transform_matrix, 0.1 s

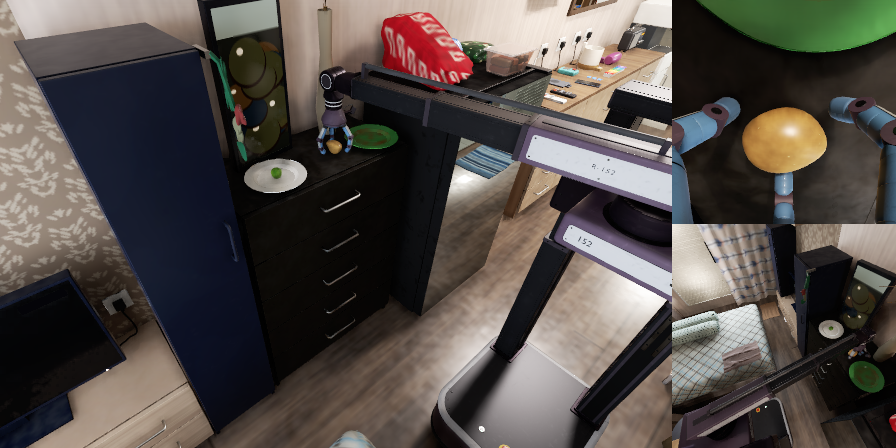R 192 -914 1054, 0 0 -100, 50 87 0, 82, tips 0 -49 147, 43 24 147, -43 24 146. Camera 980 62 1719, -49 -60 -64, -77 63 -1
matrix: -0.867 0.498 0.002 0.192 0.498 0.867 0.002 -0.914 -0.001 0.003 -1.000 1.054; gripper: 0.082; thumb: 0.000 -0.049 0.147; index: 0.043 0.024 0.147; middle: -0.043 0.024 0.146

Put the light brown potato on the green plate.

matrix: -0.867 0.498 0.003 0.192 0.498 0.867 0.002 -0.915 -0.001 0.003 -1.000 1.054; gripper: 0.078; thumb: 0.000 -0.046 0.147; index: 0.040 0.022 0.147; middle: -0.040 0.023 0.146
